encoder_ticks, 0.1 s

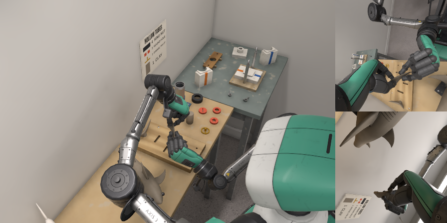R joints 71 32 -102 119 -59 -81 25, 491 3 236, 91 -34 25, 23 90 37, 0, tips 15 37 124, 16 56 126, 6 45 63, -10 43 56, -22 42 51. L joints 97 18 -73 74 101 -87 -58, 526 -15 253, 25 16 -95, 34 91 24, 0, tips 15 -39 124, 16 -55 126, 6 -44 67, -10 -40 59, -22 -40 53. Torso joints 274. Base. Camera -103 437 1056, 59 -41 -69, -57 -82 -1
2850,2408,886,3401,1378,1123,2336,0,15,37,124,16,56,126,6,45,63,-10,43,56,-22,42,51,3157,2252,1212,2885,3196,1063,1387,0,15,-39,124,16,-55,126,6,-44,67,-10,-40,59,-22,-40,53,274,0,0,2048

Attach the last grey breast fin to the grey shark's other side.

2850,2408,885,3402,1378,1122,2335,7,15,29,124,15,64,125,6,43,66,-10,43,59,-22,41,53,3157,2252,1212,2884,3196,1063,1387,0,16,-52,120,18,-43,121,6,-44,65,-10,-41,57,-21,-41,52,274,0,0,2048
